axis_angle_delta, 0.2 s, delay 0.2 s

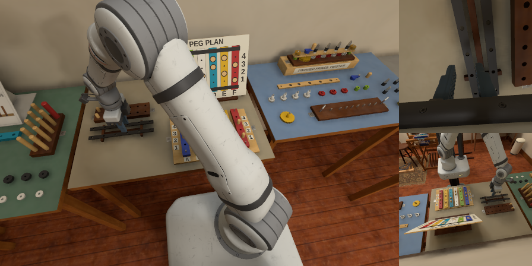R 478 354 64, 0 0 -100, 99 -12 0, 29. Base. Camera -7 138 675, 55 -9 -83, -16 -99 0

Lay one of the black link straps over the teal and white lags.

position: 0.5 2.9 -0.9; rotation: 0.07 0.00 1.00 6.5
base: 0.0 0.0 0.0
